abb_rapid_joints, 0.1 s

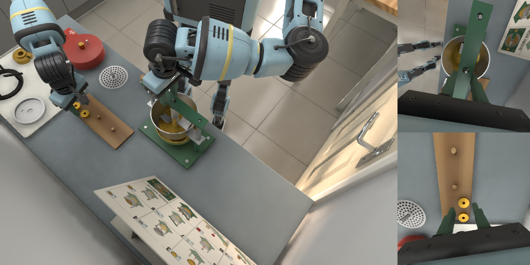R joints 94 45 -105 87 -94 70 -39, 500 -291 67, 0 0 -100, 99 -12 0, 39. L joints 96 14 -82 91 85 -97 144, 451 18 225, 0 0 -100, 93 -36 0, 32. Torso joints 501. Base. Camera 832 217 884, -42 -11 -90, -32 95 3
T_ROB_R: MoveAbsJ [94.4,44.9,-105.2,87.0,-94.4,69.7,-39.5], vmax, fine, tool0;
T_ROB_R: g_MoveTo 39.1;
T_ROB_L: MoveAbsJ [96.3,14.5,-81.7,90.9,85.1,-97.1,144.4], vmax, fine, tool0;
T_ROB_L: g_MoveTo 31.5;
Set_torso [501.4];
Set_base [0.0,0.0,0.0];

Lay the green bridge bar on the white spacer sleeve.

T_ROB_L: MoveAbsJ [95.9,14.5,-82.0,90.9,84.6,-96.8,144.4], vmax, fine, tool0;
T_ROB_L: g_MoveTo 0.0;
